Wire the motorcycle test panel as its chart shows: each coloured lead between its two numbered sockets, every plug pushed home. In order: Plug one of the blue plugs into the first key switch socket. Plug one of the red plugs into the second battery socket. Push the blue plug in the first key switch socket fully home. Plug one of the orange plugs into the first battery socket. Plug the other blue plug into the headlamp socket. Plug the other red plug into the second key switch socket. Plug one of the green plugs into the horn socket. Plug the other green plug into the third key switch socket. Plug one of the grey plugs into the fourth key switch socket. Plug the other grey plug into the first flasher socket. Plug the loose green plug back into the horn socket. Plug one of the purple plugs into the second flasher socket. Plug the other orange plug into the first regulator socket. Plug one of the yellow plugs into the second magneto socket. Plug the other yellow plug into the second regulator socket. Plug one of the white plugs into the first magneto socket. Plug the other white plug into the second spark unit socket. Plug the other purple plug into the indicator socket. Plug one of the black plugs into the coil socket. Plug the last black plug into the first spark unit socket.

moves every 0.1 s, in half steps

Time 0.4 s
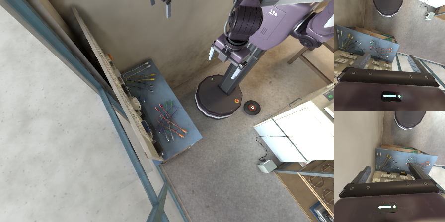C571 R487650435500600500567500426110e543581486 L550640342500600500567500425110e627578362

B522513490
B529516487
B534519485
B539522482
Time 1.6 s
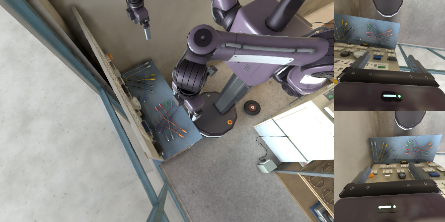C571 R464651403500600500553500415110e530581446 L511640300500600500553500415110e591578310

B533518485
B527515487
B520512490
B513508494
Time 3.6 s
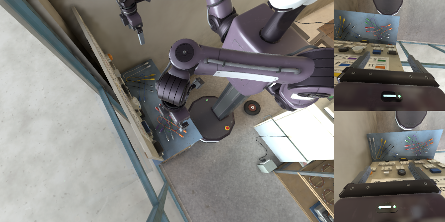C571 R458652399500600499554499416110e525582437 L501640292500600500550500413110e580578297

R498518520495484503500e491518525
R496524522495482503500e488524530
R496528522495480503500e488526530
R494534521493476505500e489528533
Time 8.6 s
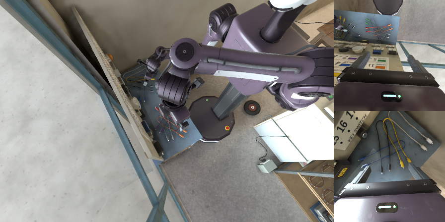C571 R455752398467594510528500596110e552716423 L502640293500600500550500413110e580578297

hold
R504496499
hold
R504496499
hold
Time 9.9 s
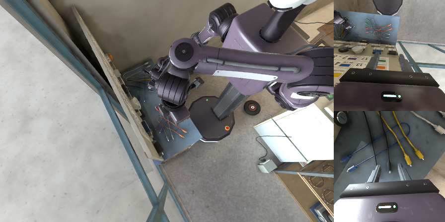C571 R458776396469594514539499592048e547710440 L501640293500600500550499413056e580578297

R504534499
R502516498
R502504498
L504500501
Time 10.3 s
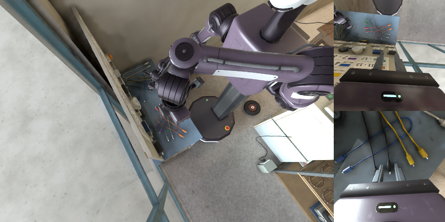C571 R459781396469594514540500592030e545709441 L502640292500600500550499413030e580578298

R502498500500500500470
hold
hold
hold
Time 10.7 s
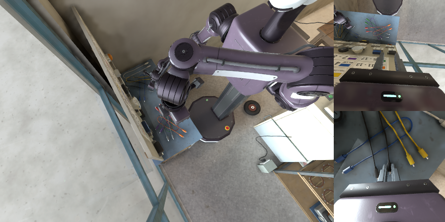C571 R459781396469594514540500592011e545709441 L501640292501600500550499413030e580578298

hold
hold
hold
hold
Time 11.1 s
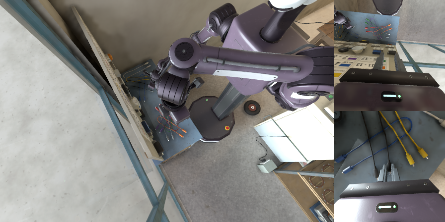C571 R459781396469594514540499592011e545709441 L501640293501600500550499413030e580578298

L507500497
L509500498
hold
hold
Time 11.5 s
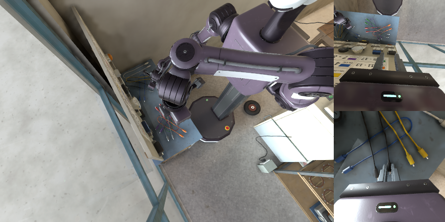C571 R459781396469594514540499592011e545709441 L502640292500600500550499413030e580578297

hold
hold
hold
R493480505500492502500
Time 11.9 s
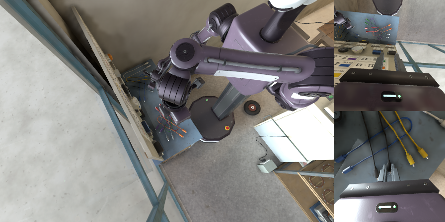C571 R459781396469594513539500592011e545709441 L502640292501600500550499413030e580578297

R490460508500482502500
R518446512500476500500
R557446512500472498500
R580464508500474500500
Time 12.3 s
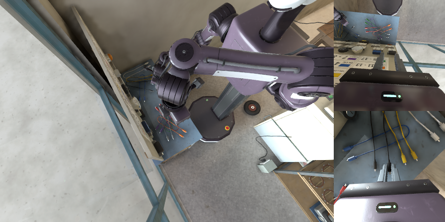C571 R465770399467594507521500598011e552709443 L502640292501600500550499413030e580578297

R585488505500478500500e557480542
R567512501500484500500e534474544
R545528501500490500500e508474540 L502500498
R525536499500494500500
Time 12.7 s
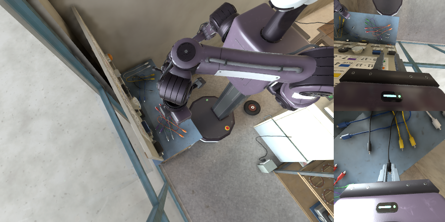C571 R477773399466594504510500599011e560703453 L502640292500600500550499413030e580578297

R514536501500496500500
R508532500
R506524499
R504512499
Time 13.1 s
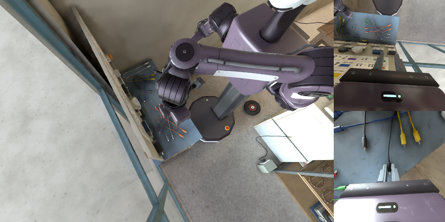C571 R478780399466594503509500600011e557701457 L502640292501600500550499413030e580578297

R502502498
hold
hold
hold
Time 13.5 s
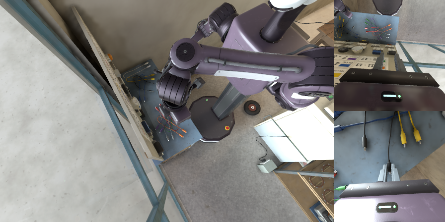C571 R478780399466594503509500600011e557701457 L502640292501600500550499413030e580578297

hold
R502498500500500500513
hold
hold
hold
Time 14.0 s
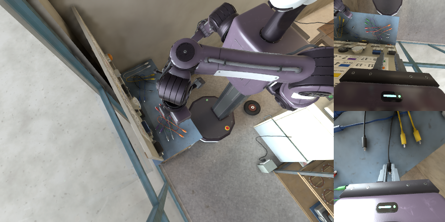C571 R478780399466594503509500600016e557701457 L502640292501600500550499413030e580578297

hold
hold
hold
R502484498
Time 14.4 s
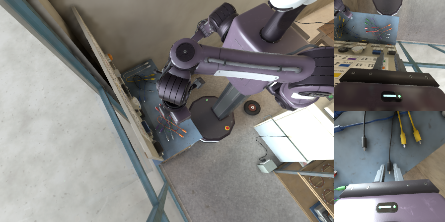C571 R478780399466594503509500600024e557701457 L502640292501600500550499413030e580578297

R502468500500500500506
R496458499
R488456500
R484464501
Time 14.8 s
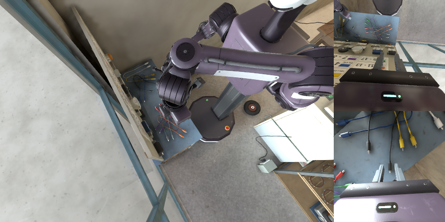C571 R477772399466594503509500600030e560703454 L502640292501600500550499413030e580578297

R487476502
R496486501
R500494500
hold
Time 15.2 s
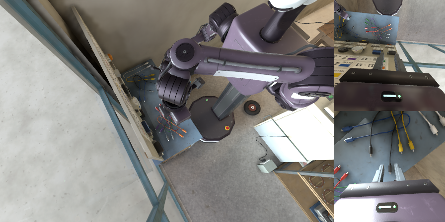C571 R475769400466594503509500600030e560705451 L502640292501600500550499413030e580578297

hold
R502478498e511514476
R502458498
R502458498
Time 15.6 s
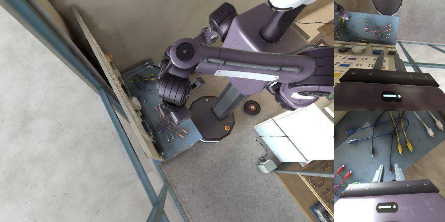C571 R475765400466594503509500600030e563707447 L502640292501600500550499413030e580578297

R502468500
R502482500
hold
hold
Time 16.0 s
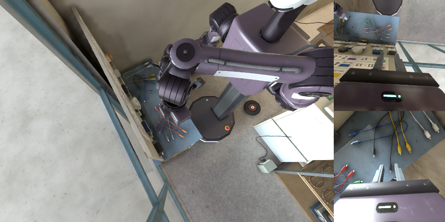C571 R474760400466594503509500600030e565710441 L502640292501600500550499413030e580578297

hold
hold
R501498494498502500500
R495500483494504501500
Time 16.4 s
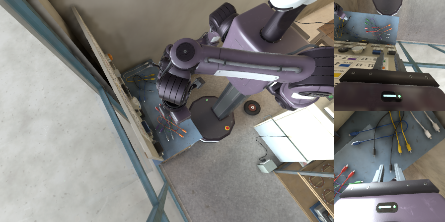C571 R474760399467594502510501599030e565711441 L502640292501600500550499413030e580578297

R488504467485506501500e474500505
R483508452480508500500e460498506
R477508440472510498500e453498501
R474508429466514495500e445498499
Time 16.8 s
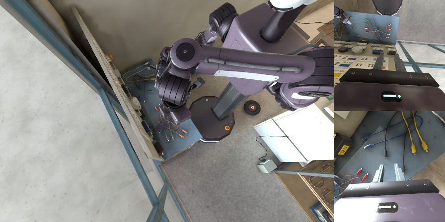C571 R470762389467594490516516598030e558710442 L502640292500600500550499413030e580578297

R475506423463518490500e435494497
R477504422460522484500e429490498
R476502426459526479500e425484499
R478498436460530474500e422478500
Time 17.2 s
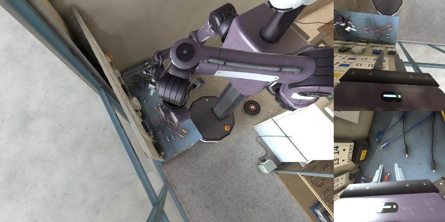C571 R463764371475591466538542583030e543708442 L502640292500600500550499413030e580578297

R478494449462532466500e422472500
R479490461465534460500e422466500
R479486475470538457500e426462501
R475482491474540456500e432458502
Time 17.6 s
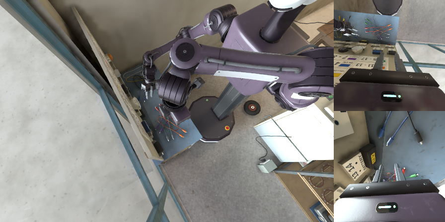C571 R458762364490585449571542556030e527701442 L502640292500600500550499413030e581578297

R473478503479540455500e438456504
R472472515483540456500e444458503
R473470521486540456500e453460503
R475470523488536461500e459460502
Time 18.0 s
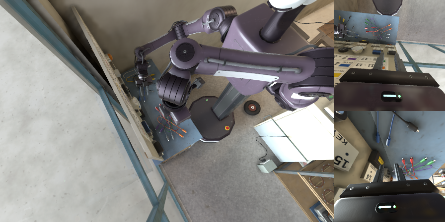C571 R451757367500580440594520526030e516692444 L502640292500600500550499413030e581578297

R477470524490532467500e467466501
R479472522493528472500e473472501
R486478520494520478500e480478500
R491484513497514487500e486486497
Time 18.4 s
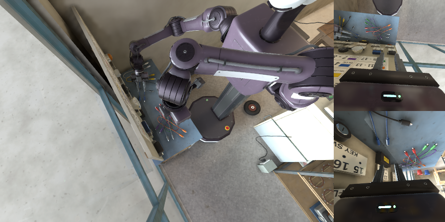C571 R446752372504576435600502508030e511685446 L502640292501600500550499413030e581578297

R497490505499506494500e493494494
R504496501498502498500e493498494
R504498499
hold
hold
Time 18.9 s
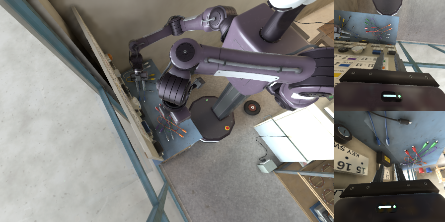C571 R446751372504575434600500505030e510684446 L502640292501600500550499413030e581578297

R505526495
R504556491
R503576486
R503584486502500502500
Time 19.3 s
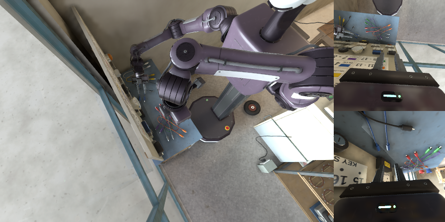C571 R446762370504575434600500506030e509687441 L502640292500600500550499413030e581578297

R505580487
R504568489
R505552495
R504534499
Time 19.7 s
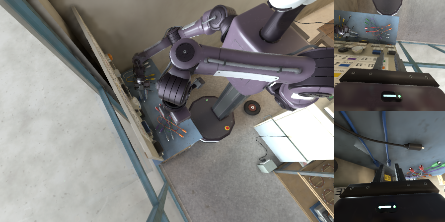C571 R446777368504575434600500506030e507691432 L502640292501600500550499413030e581578297

R502514500
R502502500
hold
R504500499500500500470
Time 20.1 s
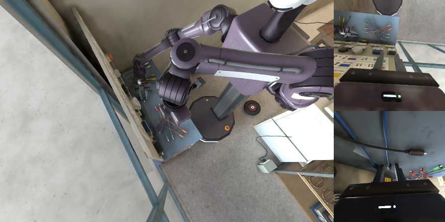C571 R446780368504575434600500506030e507691430 L502640292500600500550499413030e581578297

hold
hold
hold
hold
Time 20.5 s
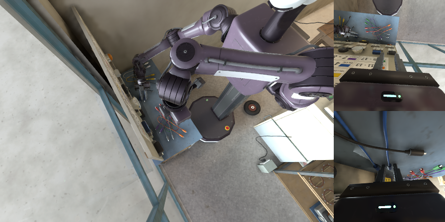C571 R446780368504575434600500506021e506690429 L502640292501600500550499413030e581578297

hold
hold
R504500499
hold
hold
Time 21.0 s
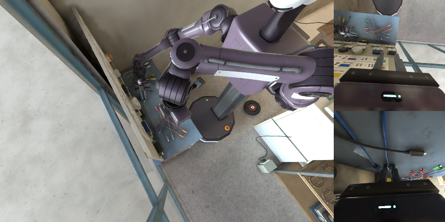C571 R446780368504575434600500506010e506690429 L502640292501600500550499413030e581578297

R504486499
R506470501
R508452502500502500500
R515442499498504500500
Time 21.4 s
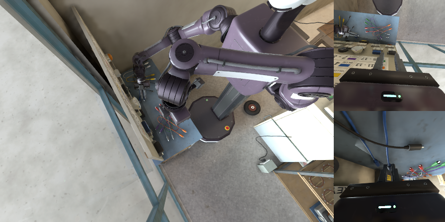C571 R446775368503576435600500505010e509690435 L502640292501600500550499413030e581578297

R519436498496506501500
R521434496494510501500
R521424496494510499500
R521412496494510499500
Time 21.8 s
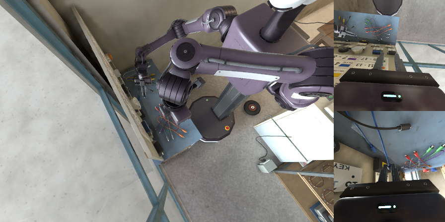C571 R450760368499573432600500499010e516690447 L502640292501600500550499413030e581578297

R524396495492512500500
R530384494489514502500
R532378492489516502500e534486544
R535378489488518500500
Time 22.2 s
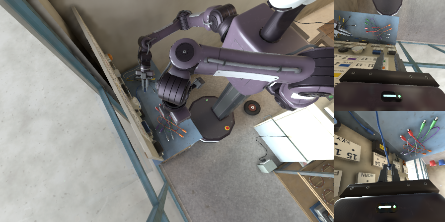C571 R455736367490569428599501487010e524686459 L502640292501600500550499413030e581578297

R533380488487518502500
R529384490487516502500
R527388489487514502500
R525390489487514503500
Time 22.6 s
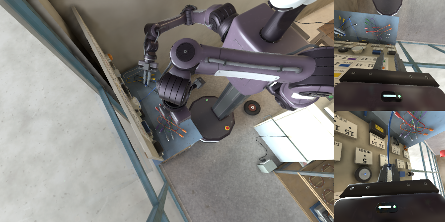C571 R461710365480562424597500474010e530683465 L502640292501600500550499413030e581578297

R522388490487514503500
R520388492487514503500
R516392491487512505500
R512394490484510507500
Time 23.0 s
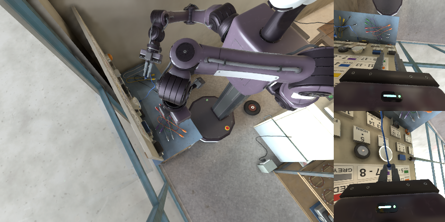C571 R465686363469554421593501464010e531683465 L502640292501600500550499413030e581578297

R508398491485510505500
R508400491487510505500
R506400491486510507500
R506400491486510507500
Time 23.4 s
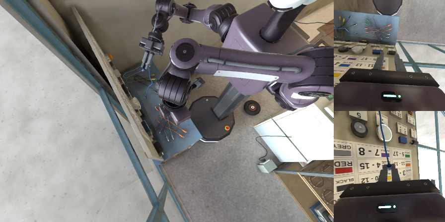C571 R466664361461543419590500457010e525680464 L502640292501600500550499413030e580578297

R506398491484508507500
R504400493484508509500
R504402493486508509500
R504406493486508507500
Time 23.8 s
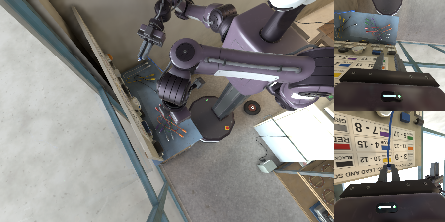C571 R466642359453532418587500451010e519672465 L502640292501600500550499413030e581578297

R504416493488508508500
R503428495490506508500
R505438495491504506500
R505446497491504504500
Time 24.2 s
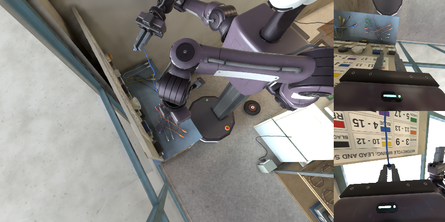C571 R466628358448524418584501447010e516661467 L502640292501600500550499413030e581578297

R503452496493504505500
R503456496495504505500
R505466497495504503500
R505476497
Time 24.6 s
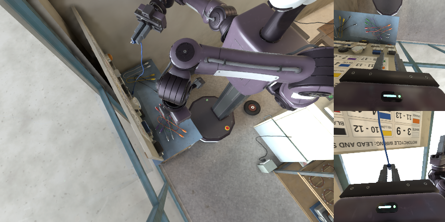C571 R466617358444518419582500443010e516652469 L502640292501600500550499413030e581578297

R504488499
hold
hold
hold
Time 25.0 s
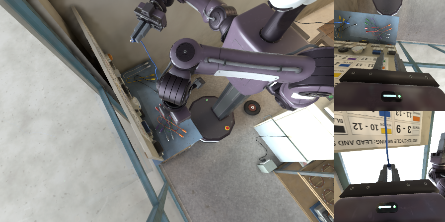C571 R466616358444517419582500443010e516650470 L502640292501600500550499413030e581578297

hold
hold
R507500497
hold
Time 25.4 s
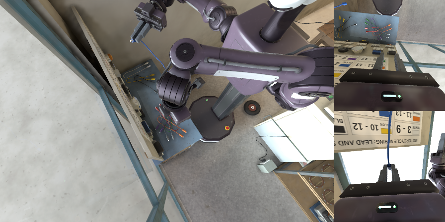C571 R466616357444517419582500443010e516650470 L502640292501600500550499413030e581578297

R506498499
hold
hold
hold
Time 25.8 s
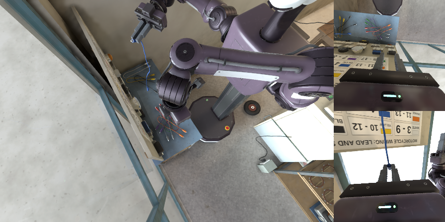C571 R466616357444517419582500443010e516650470 L502640292501600500550499413030e581578297

hold
hold
hold
hold
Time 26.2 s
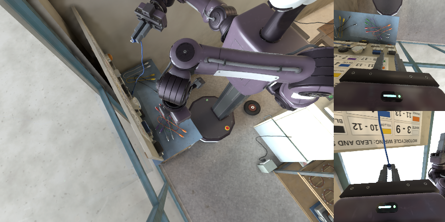C571 R466616357444517419582500443010e516650470 L502640292501600500550499413030e581578297

hold
hold
hold
hold
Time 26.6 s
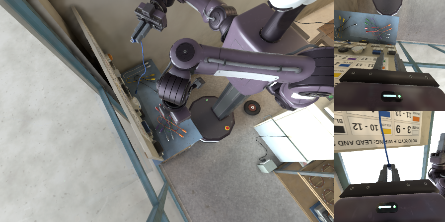C571 R466616357444517419582500443010e516650470 L502640292501600500550499413030e581578297

hold
hold
hold
hold
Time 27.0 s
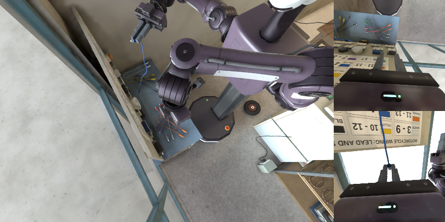C571 R466616357444517419582500443010e516650470 L502640292501600500550499413030e581578297

hold
hold
hold
hold
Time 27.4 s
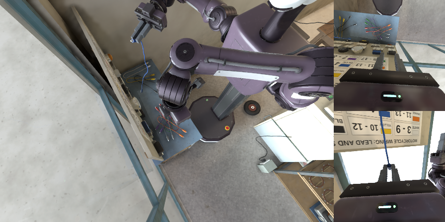C571 R466616357444517419582500443010e516650470 L502640292501600500550499413030e581578297

hold
hold
hold
hold
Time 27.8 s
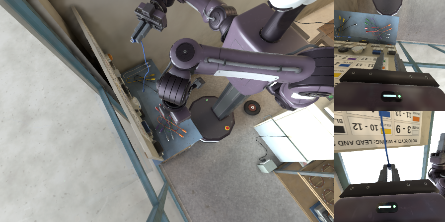C571 R466616357444517419582500443010e516650470 L502640292501600500550499413030e581578297

hold
hold
hold
hold
